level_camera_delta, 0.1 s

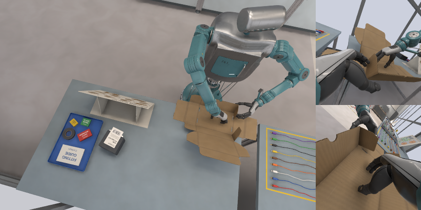R 452 1177 403, -3 100 0, 94 3 -33, 55, tips 15 12 125, 21 82 125, 4 82 125. L 595 1149 466, -92 38 12, 16 7 98, 72, tips 15 -3 124, 21 -90 125, 4 -90 126. Base. Camera 2056, 3 92 40, 100 -3 0

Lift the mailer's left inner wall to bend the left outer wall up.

R498510504502499503501t500500500i502502501m500498500 L521503498499493500499t500500500i500500500m500500500 B500500500
